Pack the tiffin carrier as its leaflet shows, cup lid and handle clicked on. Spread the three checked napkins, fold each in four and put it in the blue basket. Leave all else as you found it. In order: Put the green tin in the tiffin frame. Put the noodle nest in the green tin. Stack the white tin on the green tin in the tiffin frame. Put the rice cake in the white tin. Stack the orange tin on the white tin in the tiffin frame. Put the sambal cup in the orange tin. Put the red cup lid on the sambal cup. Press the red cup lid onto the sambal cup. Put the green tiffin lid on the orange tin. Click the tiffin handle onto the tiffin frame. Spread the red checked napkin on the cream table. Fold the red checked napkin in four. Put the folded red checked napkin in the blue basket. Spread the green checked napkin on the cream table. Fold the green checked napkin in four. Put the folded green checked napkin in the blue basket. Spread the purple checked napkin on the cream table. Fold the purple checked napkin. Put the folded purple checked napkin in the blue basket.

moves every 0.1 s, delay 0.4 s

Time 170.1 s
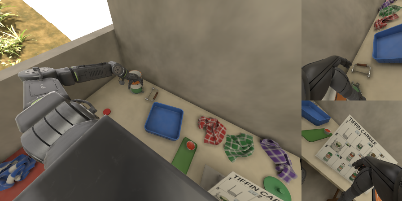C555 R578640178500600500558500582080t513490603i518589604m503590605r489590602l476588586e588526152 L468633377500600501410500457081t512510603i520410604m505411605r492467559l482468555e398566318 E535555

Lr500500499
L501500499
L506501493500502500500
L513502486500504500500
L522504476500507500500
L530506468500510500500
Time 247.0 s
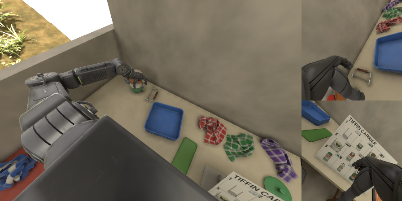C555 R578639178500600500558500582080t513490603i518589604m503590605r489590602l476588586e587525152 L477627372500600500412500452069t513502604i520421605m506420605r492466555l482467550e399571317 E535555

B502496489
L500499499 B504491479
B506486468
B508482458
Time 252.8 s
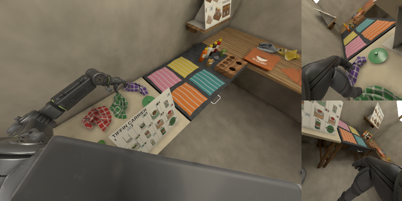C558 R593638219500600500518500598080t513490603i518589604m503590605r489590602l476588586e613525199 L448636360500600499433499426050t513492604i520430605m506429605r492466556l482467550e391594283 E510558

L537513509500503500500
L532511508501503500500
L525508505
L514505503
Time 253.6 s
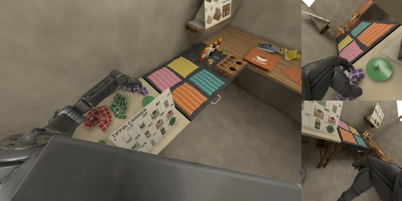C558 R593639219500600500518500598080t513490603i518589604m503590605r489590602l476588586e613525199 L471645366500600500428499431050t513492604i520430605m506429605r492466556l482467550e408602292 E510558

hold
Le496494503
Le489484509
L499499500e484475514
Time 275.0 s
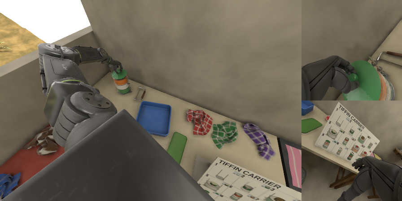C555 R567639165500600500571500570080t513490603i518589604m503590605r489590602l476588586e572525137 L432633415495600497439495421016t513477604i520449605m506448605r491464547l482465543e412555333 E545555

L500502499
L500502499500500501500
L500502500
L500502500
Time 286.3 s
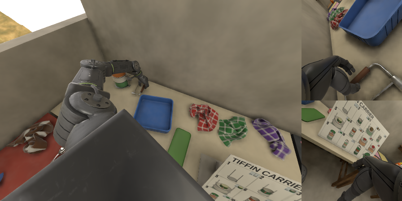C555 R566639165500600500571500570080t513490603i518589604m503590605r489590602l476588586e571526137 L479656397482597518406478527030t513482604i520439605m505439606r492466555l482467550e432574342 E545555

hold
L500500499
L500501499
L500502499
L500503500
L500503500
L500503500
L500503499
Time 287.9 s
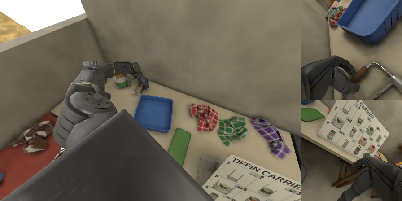C555 R566639165500600500571500570080t513490603i518589604m503590605r489590602l476588586e571526137 L479660396482597518406478527030t513482604i520439605m505439606r492466555l482467550e433576342 E545555

L500503499
L500503499
L499504499
L499499500
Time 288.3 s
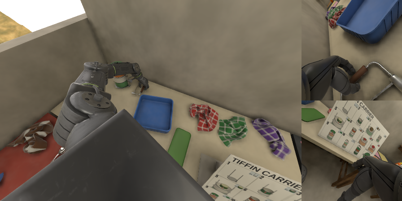C555 R566639165500600500571500570080t513490603i518589604m503590605r489590602l476588586e571526137 L479661397482597518406478527030t513482604i520439605m505439606r492466555l482467550e434577342 E545555

hold
Li501498501
hold
hold
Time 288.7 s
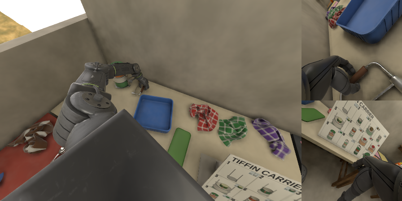C555 R566640165500600500571500570080t513490603i518589604m503590605r489590602l476588586e571526137 L479661397482597518406478527030t513482604i519441605m505439606r492466555l482467550e434577342 E545555

hold
Lt500496501i500506500m500506500
hold
L499500499t500496500i500506499m500506499
Lt500494500i500506500m500506500
Li500505500m500505500
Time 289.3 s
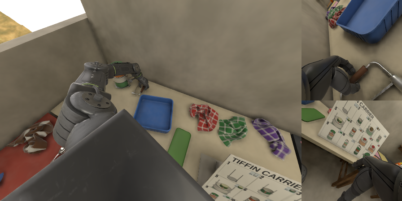C555 R566639165500600500571500570080t513490603i518589604m503590605r489590602l476588586e571526137 L479661397482597518406478527030t513482604i520440606m505439606r492466555l482467550e434577342 E545555

Lt500496500i500505500m500505500
Lt500499500i500502500m500501500
Lt501482494i498509497m500508496r500500499l501500499
Lt504466483i497516493m499515492r500500497l501500498
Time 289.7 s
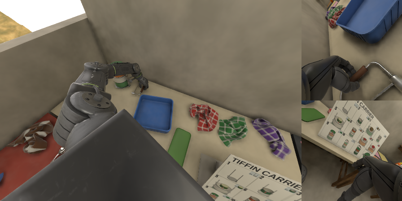C555 R566639165500600500571500570080t513490603i518589604m503590605r489590602l476588586e571526137 L479661396482597518406478527017t513476605i520447606m505447605r492466555l482467550e434577342 E545555

Lt506457473i496522489m499521488
Li496522489l501500498
Li495523488m499521487r500500498l500500498
Lt507461475r500500498
Lr500500498l500500498
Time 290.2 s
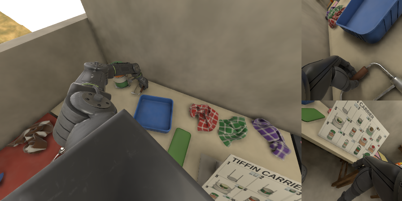C555 R566639165500600500571500570080t513490603i518589604m503590605r489590602l476588586e571526137 L479661397482597518406478527011t513473604i520450605m505450605r492466554l482467549e434577342 E545555

hold
Lr500500498l500499498
hold
hold
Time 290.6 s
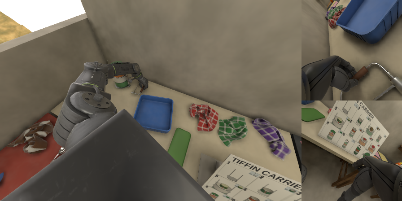C555 R566639165500600500571500570080t513490603i518589604m503590605r489590602l476588586e571526137 L479661397482597518406478527009t512472604i521450605m506450605r492466551l482467547e434577342 E545555

Lt503477490i497512495m499512494
Lt500499500i500501500m500501500r500500501l500501501
Lt500501500i500499500m500499500
Lt500501500i500498500m499498500
Lt500500499i500498499m500498499
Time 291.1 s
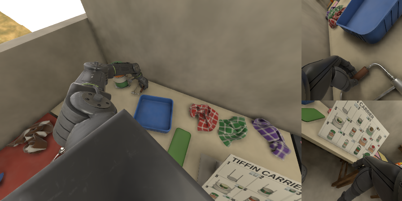C555 R566639165500600500571500570080t513490603i518589604m503590605r489590602l476588586e571526137 L479660397482597518406478526010t513472604i522450605m506450605r492466549l482466545e434577342 E545555

Lt500501500i500497500m500497500
Lt500504500i499495500m500494500r500500502l500500501
Lt500504500m499496500r500500503
Lt500502500i499498500m499498500r500500503l501501502
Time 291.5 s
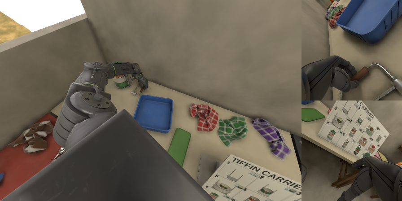C555 R566639165500600500571500570080t513490603i518589604m503590605r489590602l476588586e571526137 L479661397482597518406478527015t512475604i522448605m506447605r492466550l482467546e434577342 E545555

Lr500499503l501501502
Li499500500r500500502l500500501
Ll500500501
Lr500500501l500500501
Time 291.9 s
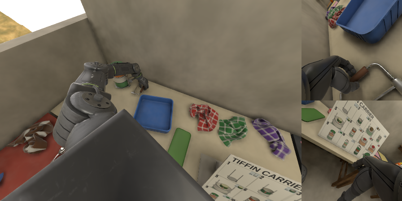C555 R566639165500600500571500570080t513490603i518589604m503590605r489590602l476588586e571526137 L479661396482597518406478527023t512479604i521443605m505443605r492467553l482467547e434577342 E545555

hold
Ll500500501
hold
Ll500499501
L501500499500499499500
L502500499499499498500
L504500498498500497500
L505500498497500497500
L506500498497500497500
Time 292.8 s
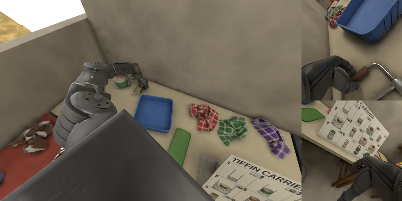C555 R566639165500600500571500570080t513490603i518589604m503590605r489590602l476588586e571526137 L479661397482597518406478526023t512478604i520443605m505443605r492466555l482467550e434577342 E545555

L506500498497500497500
L506500498497500496500t500499500
L506500497497500496500
L506500497497500497500t501498500
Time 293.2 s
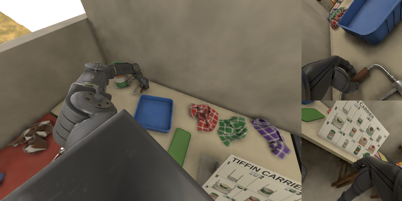C555 R566639165500600500571500570080t513490603i518589604m503590605r489590602l476588586e571526137 L480661396485598515405482527023t512479604i520443605m505443605r492466555l482467550e435578342 E545555

L506501498497500497500
L506501498497501497500
L507501497497501497500t501497500
L507500498497500496500
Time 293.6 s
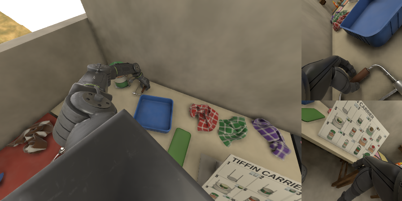C555 R566639165500600500571500570080t513490603i518589604m503590605r489590602l476588586e571526137 L483661395489599511405486527024t512479604i520443605m505443605r492466555l482467550e437580342 E545555

L507500498497500496500
L506500498497500496500t500499500
L506500497497500497500
L506500497496500497500
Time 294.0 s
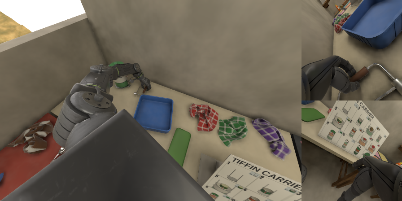C555 R566639165500600500571500570080t513490603i518589604m503590605r489590602l476588586e571526137 L485661395493599508405491528022t513477605i520443605m505443605r492466555l482467550e439581342 E545555

L506500498496500497500
L506500498497500497500t499500500
L505500498498501497500
hold
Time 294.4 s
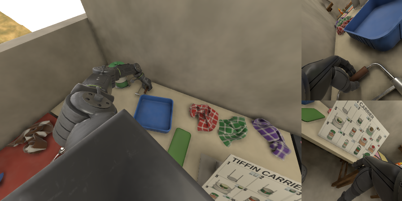C555 R566639165500600500571500570080t513490603i518589604m503590605r489590602l476588586e571526137 L487662394497600504404496529021t513477605i520443605m505443605r492466555l482467550e441583342 E545555

L501500499499500499500t500501500
hold
hold
hold
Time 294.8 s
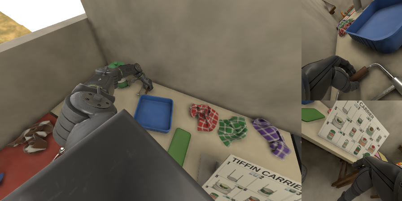C555 R566639165500600500571500570080t513490603i518589604m503590605r489590602l476588586e571526137 L489662393500600501404500529022t512477605i520443605m505443605r492466555l482467550e444584342 E545555

hold
L499500499t500496500i500503500m500503500
Lt500494500i500505500m500505500
Li500505500m500505500
L500501499t500494500i500505500m500505500
Lt500498500i500502500m500501500
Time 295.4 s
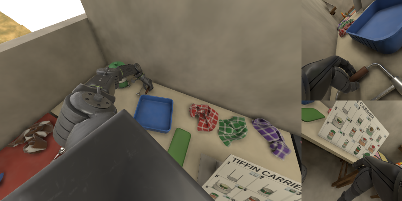C555 R566639165500600500571500570080t513490603i518589604m503590605r489590602l476588586e571526137 L489662393500600500404500529021t512478605i520444605m505443605r492466555l482467550e444584342 E545555

L500501500t502481493i499508497m500508496r500500499l500500499
Lt505465482i497516493m499515492r500500498l500500498
Lt507456471i496521489m499521487l501500498
Lt507458473m498520488r500500498l501500498
Li496523489m499521488r500500498l501500498
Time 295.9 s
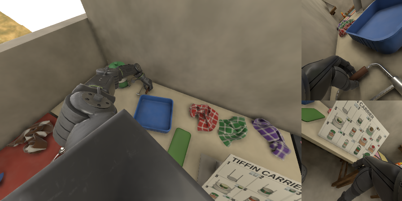C555 R566639165500600500571500570080t513490603i518589604m503590605r489590602l476588586e571526137 L489662393500600500404500529015t512475606i520448606m505447606r492466555l482467550e444584342 E545555

L500500499r500500498
Lr500500498l500500498
hold
Lr499500498l500500498
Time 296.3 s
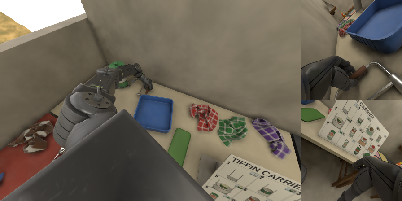C555 R566639165500600500571500570080t513490603i518589604m503590605r489590602l476588586e571526137 L489662393500600500404500529011t513472604i521449605m506448605r492466552l483467547e445584342 E545555

hold
Lr500500498l500499498
hold
hold
L500493499r500499499l500499499
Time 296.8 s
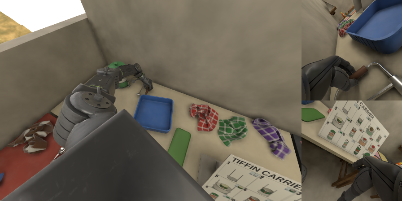C555 R566639165500600500571500570080t513490603i518589604m503590605r489590602l476588586e571526137 L489662393500600500404500529011t512472604i520449605m506448605r492466549l482466544e445584342 E545555

L500486497
L500475494500499499500
L500468490499498497500
L499464486498496495500r499499499
L498463483498493492500
L495467481498491490500
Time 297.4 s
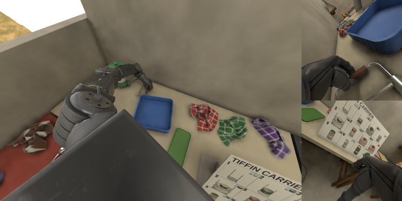C555 R566639164500600500571500570080t513490603i518589604m503590605r489590602l476588586e571525137 L489660393500600500404500529011t512472604i520449605m506448605r492466548l482465543e441582342 E545555

L493470481498490489500
L489477482498490487500
L486481484499490486500
L484486486500490486500
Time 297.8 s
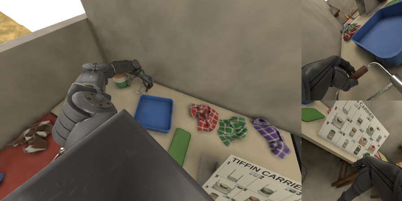C555 R566639165500600500571500570080t513490603i518589604m503590605r489590602l476588586e571526137 L489648389506600499403506523011t513472604i520449605m506448605r491465547l482465543e428574340 E545555

L484488488500490487500
L489491489500491488500e482487489
L493493490499493490500e484499487
L492493492500494492500e483507484
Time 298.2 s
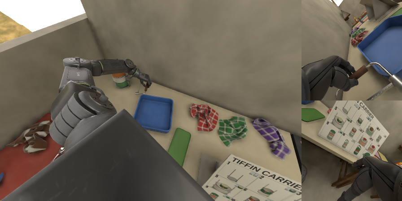C555 R566639165500600500571500570080t513490603i518589604m503590605r489590602l476588586e571526137 L486641383521598500403520512011t513472604i520449605m506448605r491465547l482465543e417566336 E545555

L490494493500495493500e483509482
L489493494500494493500e484508483
L488492492500493491500e481511477
L486489490500491489500e477519468
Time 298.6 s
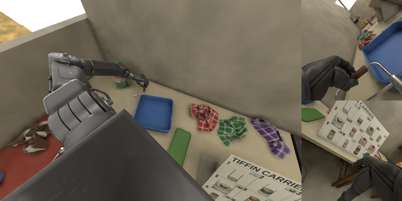C555 R566639165500600500571500570080t513490603i518589604m503590605r489590602l476588586e571526137 L484638380533594502406533503011t513472604i520449605m506448605r491465547l482465543e411563332 E545555

L483487488501489487500e474527457
L481486487501488485500e476532452
L483488488501489487500e482530455
L487490490500492489500e488525463
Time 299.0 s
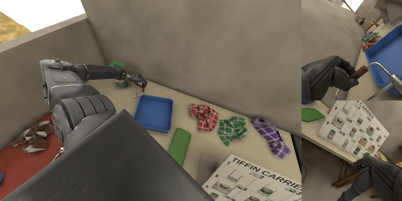C555 R566639165500600500571500570080t513490603i518589604m503590605r489590602l476588586e571526137 L481635377541591504409542496011t513472604i520449605m506448605r491465547l482465543e405567324 E545555

L493494494500495493500
L497497497
hold
hold
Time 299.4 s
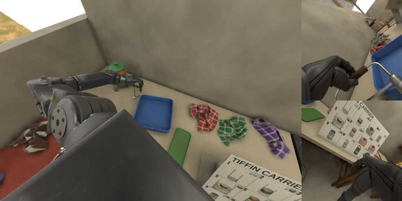C555 R567639165500600500571500570080t513490603i518589604m503590605r489590602l476588586e572526137 L475631374554583511418555485011t513472604i520449605m506448605r491465547l482465543e398577310 E545555

hold
hold
hold
hold
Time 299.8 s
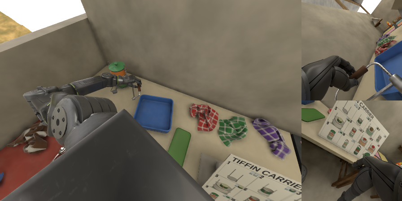C555 R566639165500600500571500570080t513490603i518589604m503590605r489590602l476588586e571525137 L474630373557581513421559483011t513472604i520449605m506448605r491465547l482465543e397579307 E545555

L501500500
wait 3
L496497500501498498500
L491494500502496496500
L484490500504492493500e497519472
L479487501505490491500e499527464
L476485501506488489500e503532459
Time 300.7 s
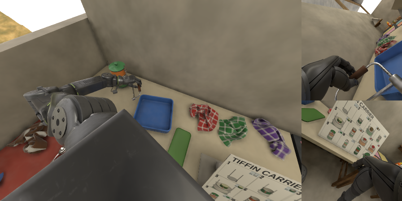C555 R566639165500600500571500570080t513490603i518589604m503590605r489590602l476588586e571525137 L474630373558581513421559482011t513472604i520449605m506448605r491465547l482465543e397579307 E545555

L475484500506488489500e506532460
L475485500506488489500e510531461
L475485501507488489500e513531464
L475485501507488489500e517530467
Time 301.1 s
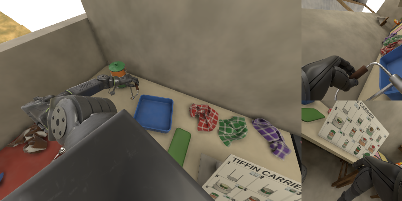C555 R566639165500600500571500570080t513490603i518589604m503590605r489590602l476588586e571525137 L468625373563574523429567478011t513472604i520449605m506448605r491465547l482465543e396586296 E545555

L475485501506488488500e520530470
L475485501506488488500e523529474
L476485501506488488500e525528477
L476485501506488489500e527527480
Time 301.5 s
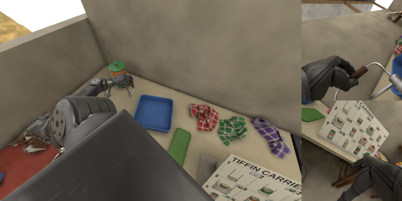C555 R566639165500600500571500570080t513490603i518589604m503590605r489590602l476588586e571525137 L460620374568563538442577474011t513472604i520449605m506448605r491465547l482465543e400597284 E545555

L476485501506488489500e528526483
L476485501507488489500e529525487
L477485502507488489500
L477484506507488489500
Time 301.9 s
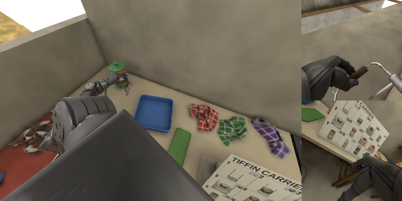C555 R566640165500600500571500570080t513490603i518589604m503590605r489590602l476588586e572526137 L451615375569551551457586473011t513472604i520449605m506448605r491465547l482465543e408606276 E545555

L477482510507487490500e523516502
L477479516508487491500e525516509
L478477520509487492500
L478476523510487493500
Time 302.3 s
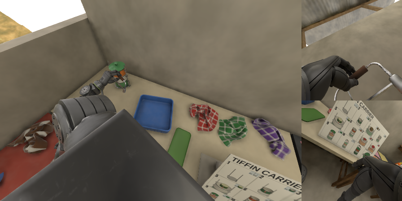C555 R566639165500600500571500570080t513490603i518589604m503590605r489590602l476588586e571526137 L443609376567538564472593475011t513472604i520449605m506448605r491465547l482465543e416613272 E545555

L478476524510486493500
L477475524510486493500
L479476525509486494500
L482478527508488494500
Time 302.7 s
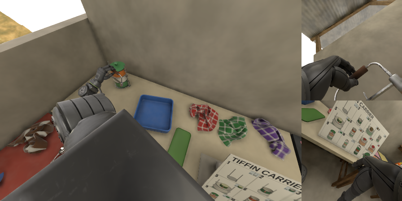C555 R566640165500600500571500570080t513490603i518589604m503590605r489590602l476588586e571526137 L435601382560525577484597481011t513472604i520449605m506448605r491465547l482465543e424618276 E545555

L488482529507489495500e512501529
L497488534506492496500e511499532
L505494538
L511498541502497499500
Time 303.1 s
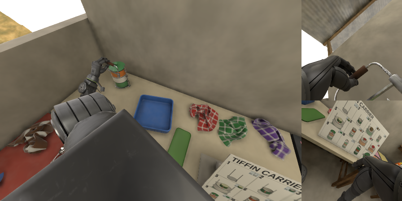C555 R566640165500600500571500570080t513490603i518589604m503590605r489590602l476588586e571526137 L428593391548512587494599490011t513472604i520449605m506448605r491465547l482465543e429620285 E545555

L512499540502497499500
L511500534
L509500527501498500500
L506500516
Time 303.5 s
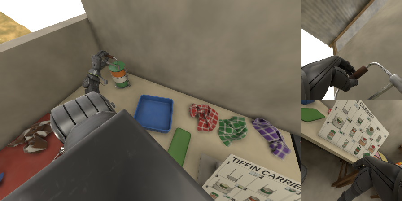C555 R566639165500600500571500570080t513490603i518589604m503590605r489590602l476588586e571526137 L428589403543505590498600495011t513472604i520449605m506448605r491465547l482465543e433619296 E545555

hold
hold
hold
hold
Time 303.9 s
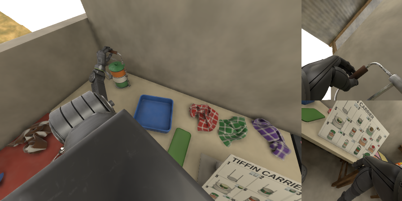C555 R566639165500600500571500570080t513490603i518589604m503590605r489590602l476588586e571526137 L431589413540503591499600497011t513472604i520449605m506448605r491465547l482465543e436617306 E545555

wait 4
L499500500500500499500
L499502500
L499503500501500498500
L499505500502501497500
L498505500502501497500
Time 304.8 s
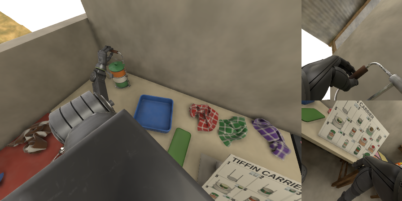C555 R566639165500600500571500570080t513490603i518589604m503590605r489590602l476588586e571526137 L431590414540504592499600497011t513472604i520449605m506448605r491465547l482465543e437617306 E545555

L498506500502501497500
L498505499e507500504
L499504499501500498500e509501504
hold
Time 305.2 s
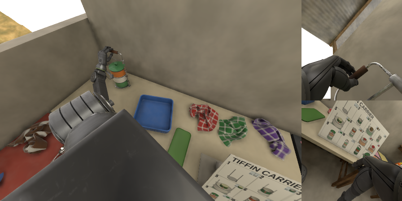C555 R566639165500600500571500570080t513490603i518589604m503590605r489590602l476588586e571526137 L431591414541501591501600498011t513472604i520449605m506448605r491465547l482465543e438617307 E545555

hold
hold
hold
L499501500
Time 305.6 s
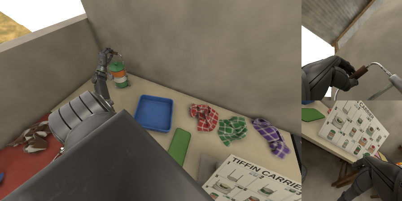C555 R566639165500600500571500570080t513490603i518589604m503590605r489590602l476588586e571526137 L430593414541499591504600500011t513472604i520449605m506448605r491465547l482465543e440617308 E545555

L500503500
L500504500
L500504500
L500504499
L500504499
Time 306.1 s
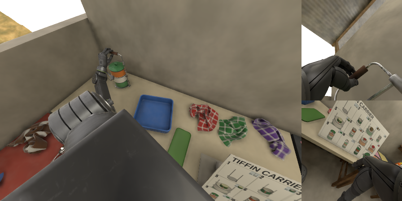C555 R566639165500600500571500570080t513490603i518589604m503590605r489590602l476588586e571526137 L430593414541499591504600500011t513472604i520449605m506448605r491465547l482465543e440617308 E545555

L500504499
L500504500
L500504500
L500504500
